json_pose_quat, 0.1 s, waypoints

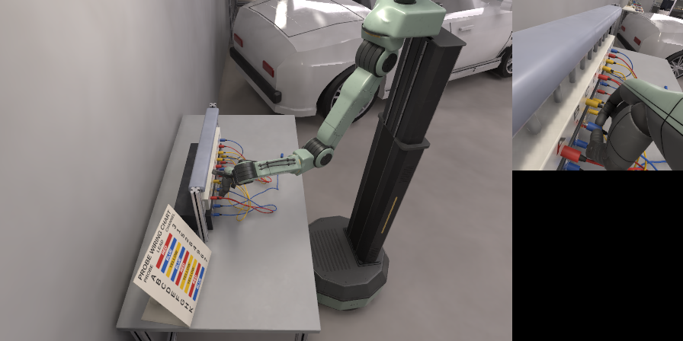R 678 98 966, 43 0 -90, -18 -98 -9, 0, tips 23 41 128, 25 67 131, 8 54 75, -14 52 67. Base. Camera 651 1068 1977, -9 -72 -68, -99 13 -1
{"arm": {"position": [0.678, 0.098, 0.966], "rotation": [0.024, -0.971, 0.096, -0.220], "gripper": 0.000, "thumb": [0.023, 0.041, 0.128], "index": [0.025, 0.067, 0.131], "middle": [0.008, 0.054, 0.075], "ring": [-0.014, 0.052, 0.067]}, "base": [0.000, 0.000, 0.000]}

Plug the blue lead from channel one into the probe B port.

{"arm": {"position": [0.677, 0.098, 0.967], "thumb": [0.024, 0.050, 0.124], "index": [0.026, 0.058, 0.126], "middle": [0.008, 0.054, 0.076], "ring": [-0.014, 0.051, 0.068]}}
